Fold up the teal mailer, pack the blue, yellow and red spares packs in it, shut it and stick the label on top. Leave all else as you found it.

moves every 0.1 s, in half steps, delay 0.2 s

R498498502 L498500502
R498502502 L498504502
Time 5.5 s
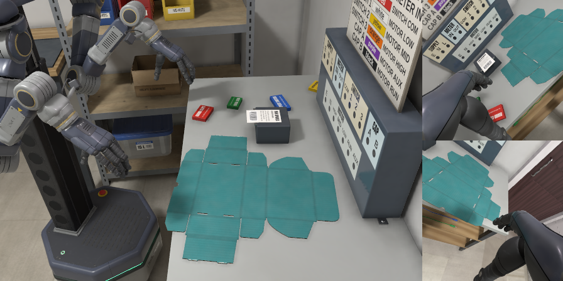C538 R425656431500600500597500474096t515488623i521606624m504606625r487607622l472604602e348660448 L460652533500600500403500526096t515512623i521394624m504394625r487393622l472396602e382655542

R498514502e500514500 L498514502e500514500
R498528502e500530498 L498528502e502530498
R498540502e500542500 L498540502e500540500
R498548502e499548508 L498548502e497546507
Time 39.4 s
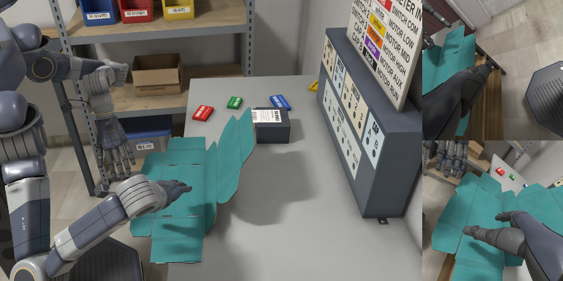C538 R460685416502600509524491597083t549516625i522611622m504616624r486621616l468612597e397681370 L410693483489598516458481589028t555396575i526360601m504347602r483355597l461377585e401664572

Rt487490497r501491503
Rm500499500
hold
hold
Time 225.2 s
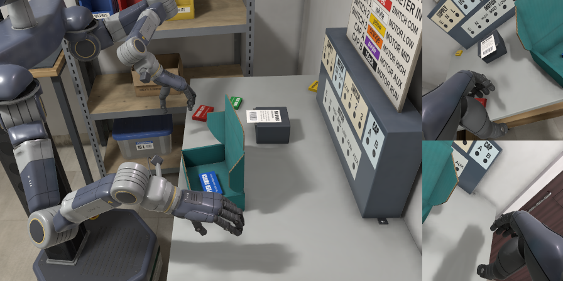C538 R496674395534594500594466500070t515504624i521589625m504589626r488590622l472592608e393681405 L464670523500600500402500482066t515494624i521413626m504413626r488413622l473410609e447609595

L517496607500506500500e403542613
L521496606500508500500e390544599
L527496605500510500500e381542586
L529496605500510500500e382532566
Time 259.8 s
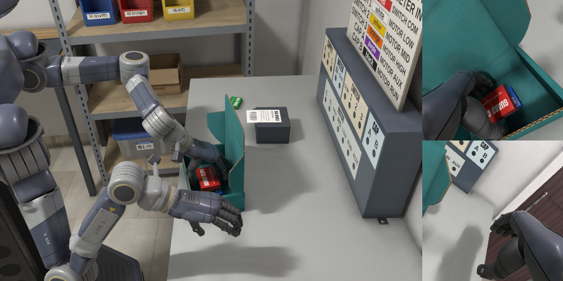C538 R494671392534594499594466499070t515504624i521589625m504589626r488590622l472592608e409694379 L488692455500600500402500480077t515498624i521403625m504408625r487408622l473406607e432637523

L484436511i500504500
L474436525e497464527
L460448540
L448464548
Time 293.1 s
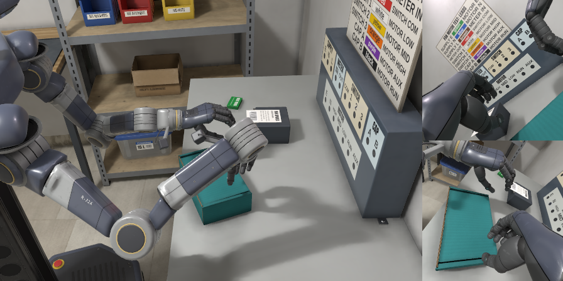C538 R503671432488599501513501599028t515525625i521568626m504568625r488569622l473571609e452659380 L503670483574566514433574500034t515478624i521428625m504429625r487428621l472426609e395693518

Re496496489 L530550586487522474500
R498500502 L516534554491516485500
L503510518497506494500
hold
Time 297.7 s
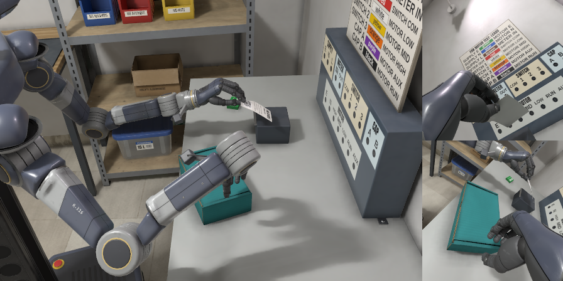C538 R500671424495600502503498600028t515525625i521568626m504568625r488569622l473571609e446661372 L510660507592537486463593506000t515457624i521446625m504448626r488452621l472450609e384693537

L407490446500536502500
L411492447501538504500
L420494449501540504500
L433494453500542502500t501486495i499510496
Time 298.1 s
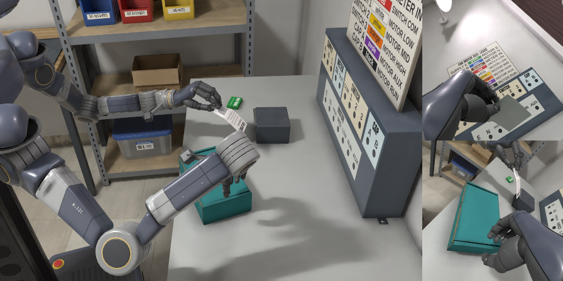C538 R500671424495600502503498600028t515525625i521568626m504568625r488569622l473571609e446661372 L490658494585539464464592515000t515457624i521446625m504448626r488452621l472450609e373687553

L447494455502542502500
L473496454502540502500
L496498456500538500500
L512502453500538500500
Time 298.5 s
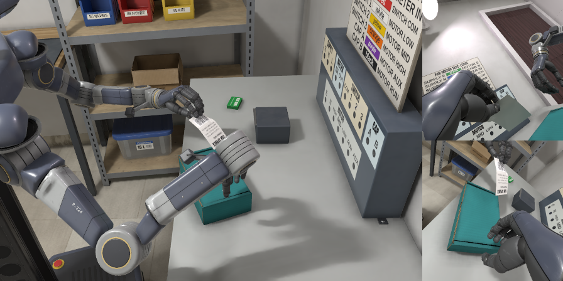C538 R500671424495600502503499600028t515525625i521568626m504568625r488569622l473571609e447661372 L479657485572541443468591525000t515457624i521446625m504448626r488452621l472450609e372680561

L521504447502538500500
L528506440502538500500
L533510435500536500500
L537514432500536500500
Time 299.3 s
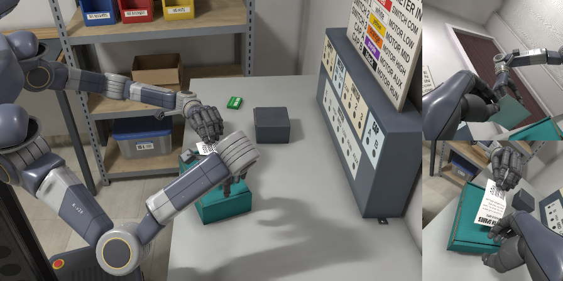C538 R500671424495600502503499600028t515525625i521568626m504568625r488569622l473571609e446661372 L490661457530542414486591540000t515457624i521446625m504448626r488452621l472450609e407667551

hold
R497500505 L496502503
R492508522498494500500 L498520502502500502500
R483516542496488501500 L497540505507500503500t500487494m501507496
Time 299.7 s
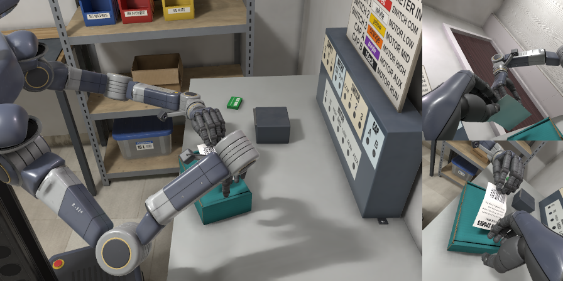C538 R500671424495600502503498600028t515525625i521568626m504568625r488569622l473571609e446661372 L490662457530542414486591540000t515457624i521446625m504448626r488452621l472450609e407667550

R479518553496486499500 L494546511509500503500
R477516555496488499500 L491540520511498502500
R477514555 L492536522513500504500
R479514553500498500500 L489532520513500506500
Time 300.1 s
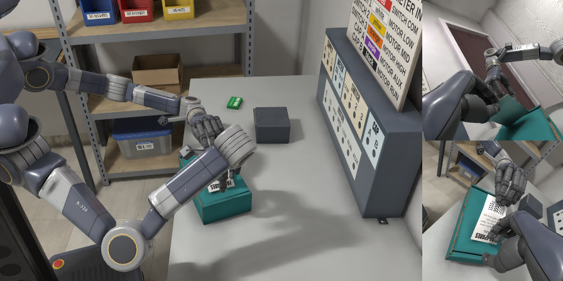C538 R496675434495600498493502600028t515525625i521568626m504568625r488569622l473571609e448663377 L489671460529548417484588545000t515458624i521446625m504448625r488452621l472450609e406668551

R480514548 L491530520513500504500
R483514542 L493526516511500504500
R489516526 L496516509507500503500
R494518511
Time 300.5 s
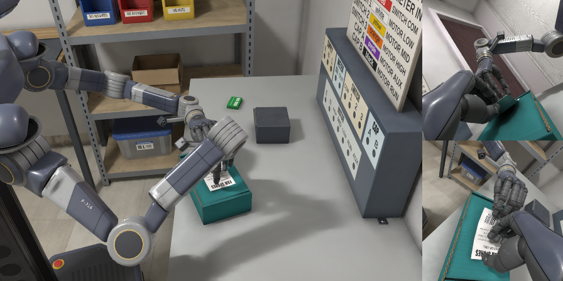C538 R493678445495600498492502600028t515525625i521568626m504568625r488569622l473571609e448666381 L488678464527556422481583553000t515458624i521447625m504448625r488452621l472450609e404667554

R496520503502500500500
R496522501504500499500e491510496 L498500500
R498524500504500501500 L498500500
R498528500504500501500 Li499507497m500506497r500503499
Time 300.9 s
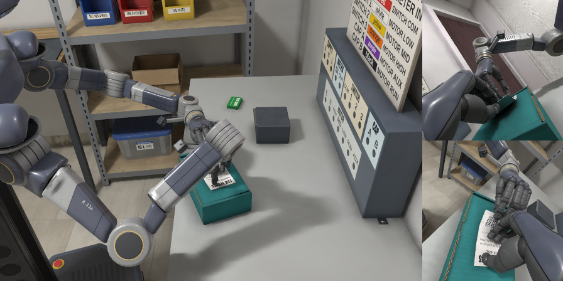C538 R492682447495600499493500600028t515525625i521568626m504568625r488569622l473571609e447669381 L487679464527557423481582554000t515458624i521448625m504448625r488450622l472450609e404666555

R500526498i500501500 L498498500500500500500
L498496502i500506497r501505498
R500526498
Rm499502501
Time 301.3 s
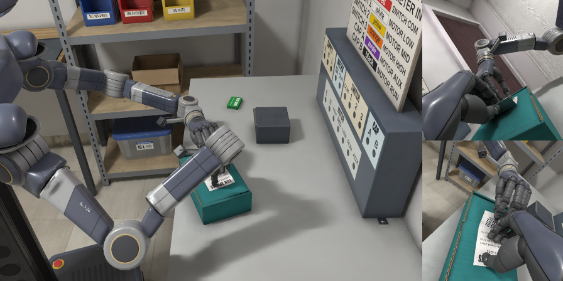C538 R492683447496600502493497600027t515525624i521567625m504568625r488569622l473571609e446670381 L487679464527557423481582554000t514459624i520448624m503448625r487449622l472450609e404666554

Lt501488496i500505498m501504498
Ri500502500 L500494502t500495498i500502499m500502499r500502499
Rm500502502 L500492502t500501500i500499500m500499500r500499500l500499500
L498490502t500502500i500498500m500498500r500498500l500498500
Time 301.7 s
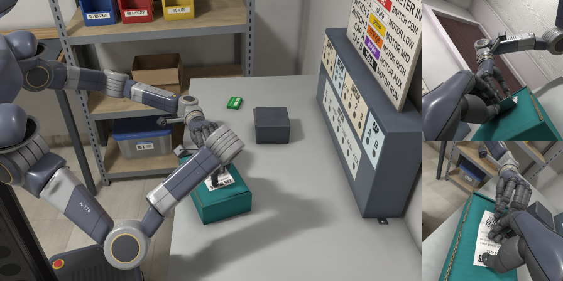C538 R492683447496600502492498600027t515526624i521568625m504568624r488569622l473571609e446670381 L487679464527557423481582554000t515460624i521448624m503448625r487449622l472450609e405666554

L498490502t500502500i500496500m500496500r500496500l500496500
L500490502t500502499i500495500m500495500r500495500l500495500
Rm499503503 Lt501507499i500490501m500489500r500487500l500486500
L501492504t501507499i500492501m500491500r500489500l500488500
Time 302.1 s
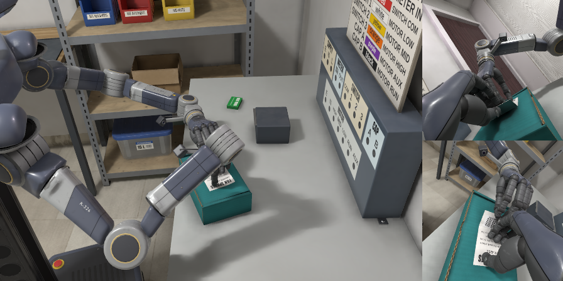C538 R492683447496600502492498600027t515526624i521568625m504568624r488569622l473571609e446670381 L487678464527557423481582554006t514466625i521444624m503444625r487446622l473446609e405666555

L499494506t501506499
R500524498498500502500i500501501 L498494511t501502499m501497501l500496500
Ri500499500m500504503 L495494517m501497501
L492494526t502497499
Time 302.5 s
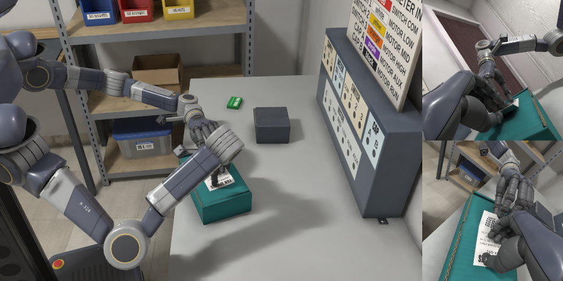C538 R492683447496600502492498600028t515525624i521569625m504567625r488569622l473571609e446670381 L487678464527557423481582554024t514475624i521437625m504436625r487435622l473434609e404666555

Rt499499500i500499500 L490492534t502496499m500500499
L488496535t500497500i500499500m500501499
Rm500505503 L489500530m500501500
L493500518
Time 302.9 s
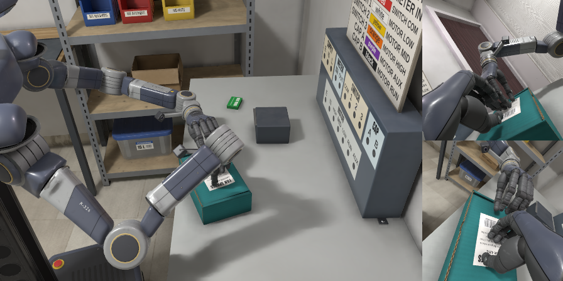C538 R492683447496600502492498600028t515525624i521568625m504566625r488569622l473571609e446670381 L485677470528557423481582554021t516472624i521436625m504435625r487435622l473433609e401665558

Rm500506503
Rm499507503
L502500500
L500500502
R499522496m500507503 L494500523509498503500
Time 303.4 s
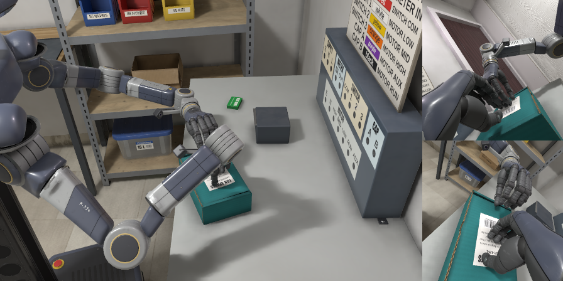C538 R492683447496600502492497600028t515525624i521568626m504567625r488569622l473571609e446670381 L484677473527557423481582554020t515471624i521436625m504436625r487435622l473433609e400665560

R500520498m500508504 L486502547518494507500
R500518498 L486504547522494508500
R500516498 L489506530522498508500
R500514498 L496520511524500510500
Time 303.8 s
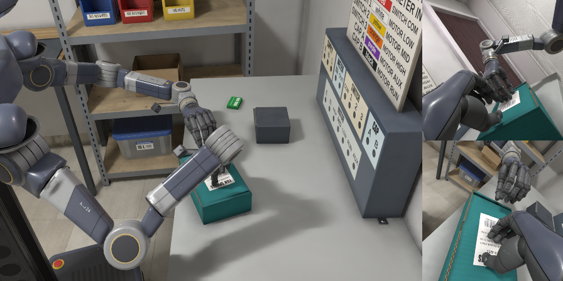C538 R492683447496600502492498600027t515525624i521568626m504567625r488569622l473571609e446670381 L482678481527566430476575562020t515471624i521436625m504436625r487435622l473433609e396659566

Rm500509504 L502532498526500511500
L504530489519500507500
R498514502 L504518487
R496514509 L503510491
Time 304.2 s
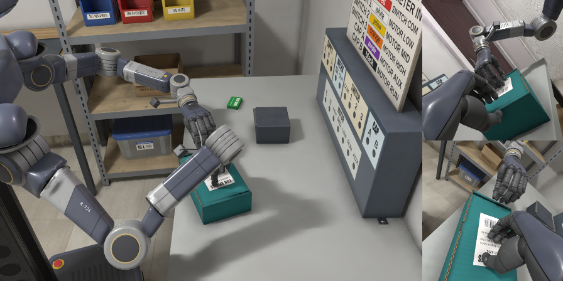C538 R492683447496600502492497600027t515525624i521568626m504567625r488569622l473571609e446670381 L482683482522578442472562573020t515471624i521436625m504436625r487435622l473433609e399650568

R493514518m500510504
R489514526t499501500 L500500500
R486514535t499504500m500512504
R483514540498498502500t500505500 Lt500499501
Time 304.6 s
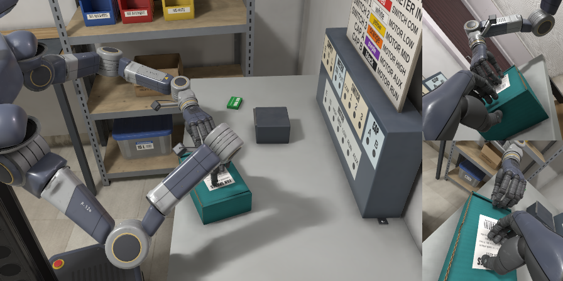C538 R491683450496600502493498600031t514522625i521568626m504566625r488569622l473571609e446670382 L482685480523579443472562574021t515471624i521436625m504436625r487435622l473433609e400651567

R481514542496500503500m499512504
R482514546t501506500
R482514546t502505499m500513504
R485514531498498502500t502505499m500514504
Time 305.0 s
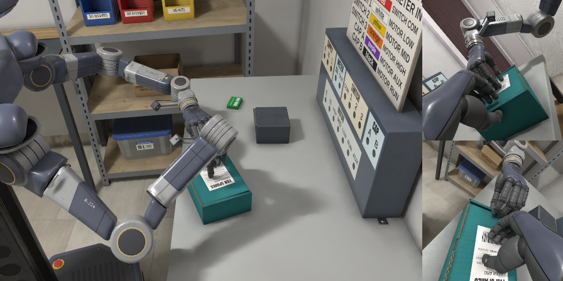C538 R488683458496600500493500600028t514524625i521568626m504566625r488569622l473571609e448670386 L482685480523579443472562573020t515471625i521436625m504436625r487435622l473433609e400651567

R492514514m500514504
Rm500515504 Lt500499499
Rt501501500m500516505
Rm500517505
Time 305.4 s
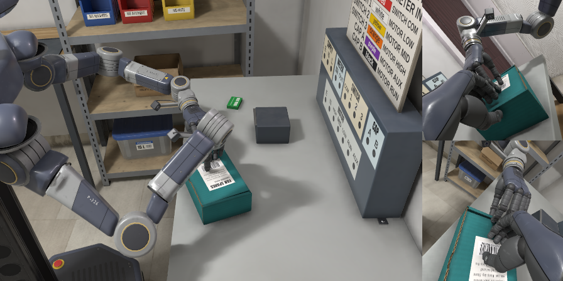C538 R487683462496600500493500600024t515528624i521568626m504566624r488569622l473571609e448670388 L482685480523579443472562573020t515471625i521436625m504436625r487435622l473433609e400651567

Rt501500500
Rt501499500m500518505 L500502500
hold
Rt501499500 Lt499499500
Rt500499500m500519505
Rt500498500
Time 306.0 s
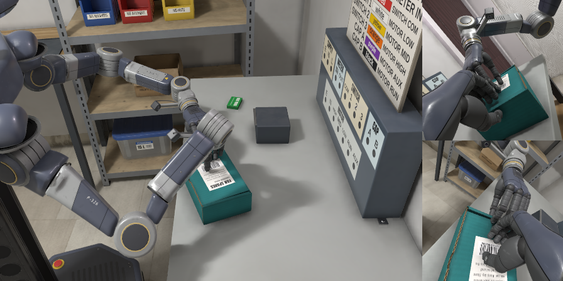C538 R487683462496600500493499600026t515527624i521568626m504566624r488569622l473571609e448670388 L482685480523579443472562573020t515471624i521436625m504436625r487435622l473433609e400651567

Rm500520505
R496500501t500492500i500507500m500528503r500507500l500507500 L497494509t500509500i500492500m500492500r500492500l500492500
R498474498t500484500i500515500m501538500r500512500l500516500e512480498 L491480528t500519499i500484500m500486500r500486500l500485500
R501454494500500502500i500514500m501533498r500512500l500514500e517472495 L485468541500498500500t500521500i500482501m500478500r501488500l500484500
R499446486504500501500m501519496r500509500 L479458540500496500500t500513500i500488500m499479499r500488500
R501450473506502499500m500501499 L473452533498492500500t500504500
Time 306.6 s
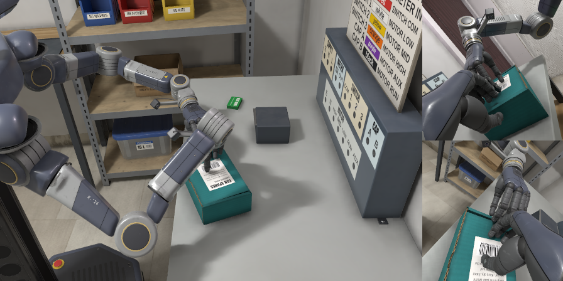C538 R487680461495600500493500600057t515515624i521579626m504596627r488578622l473582610e450667388 L481682485523579443471562573042t515483624i521424625m504427625r487424622l472422609e396649570

R505456460508508501500i500501500m499483501l500501500 L467450530498482498500m500499500l500497500
R507460446511514502500t500499500m499479501 L462452527496474499500m500504501
R505464428514520501500m500485500 L457454522495468497500
R505470416516526501500m500493500 L456456516495464497500
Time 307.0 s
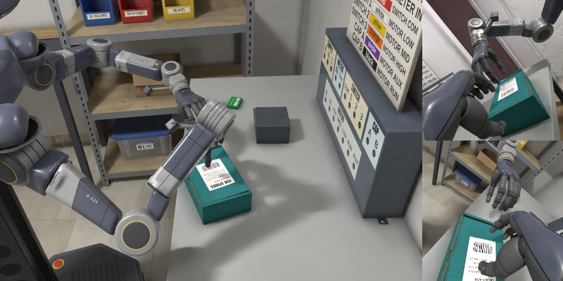C538 R488670455494600506497494600065t515510624i521584626m504595625r488584622l473587609e450665383 L476672492529578444464563569062t515491624i521416625m504412625r487416622l472414609e385643578

R504476408518530501500e455524451 L455458510495464497500m500501500
R503482406518532499500e451526454 L464466504495472497500
R505486406518530499500e449528463 L482484501498486498500
R506490408518530497500e450528470
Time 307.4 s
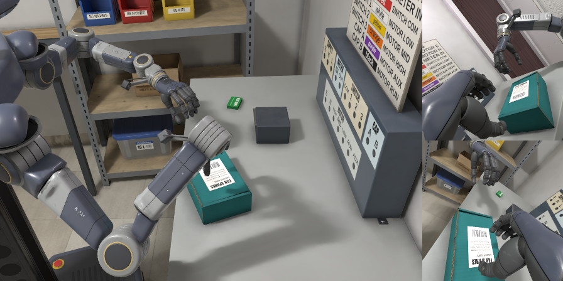C538 R490663437497598520517481597060t515509624i521584626m504585625r488584622l473587610e440671373 L467663496545575451449566555060t515491624i521416625m504415625r487415622l473413609e370635583

R506494408517532495500e447530475
R503496424513526496500
R499498462508512499500
hold
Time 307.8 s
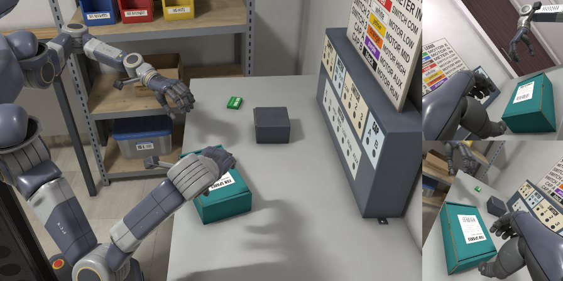C538 R491661419505595532536469588060t515509624i521584626m504584625r488584622l473587610e431676368 L466662496547575452448567553060t515491624i521416625m504415625r487415622l473413609e369634583

R498500502
hold
hold
hold
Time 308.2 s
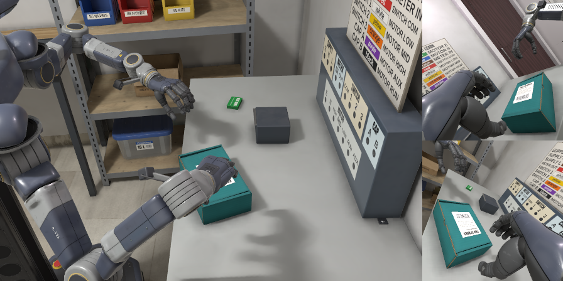C538 R492661415507593535541465585060t515509624i521584626m504584625r488584622l473587610e428678367 L466662496547575452448567553060t515491624i521416625m504415625r487415622l473413609e370634583

hold
hold
hold
hold
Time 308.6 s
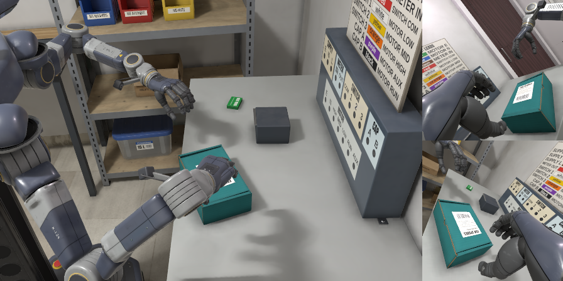C538 R492661415507594535541466585060t515509624i521584626m504584625r488584622l473587610e428678367 L466662496547575452448567553060t515491624i521416625m504415625r487415622l473413609e370634583

hold
hold
hold
hold
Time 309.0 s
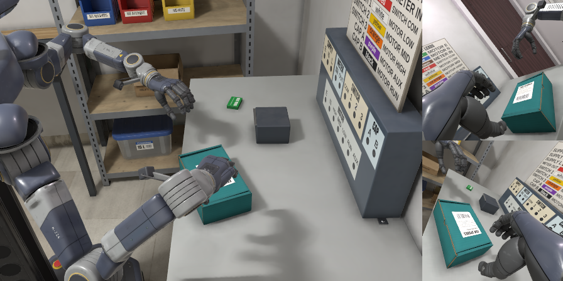C538 R492661415507594535541466585060t515509624i521584626m504584625r488584622l473587610e428678367 L466662496547575452448567553060t515491624i521416625m504415625r487415622l473413609e370634583

done
